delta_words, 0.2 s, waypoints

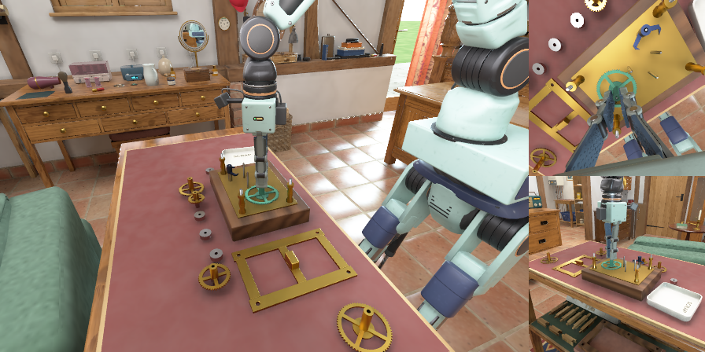R -9 319 529, 0 100 0, 6 0 100, 12. Base. Camera 428, -1 52 86, 100 1 0

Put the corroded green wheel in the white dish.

R up 8 cw 1 close 4 B500500500
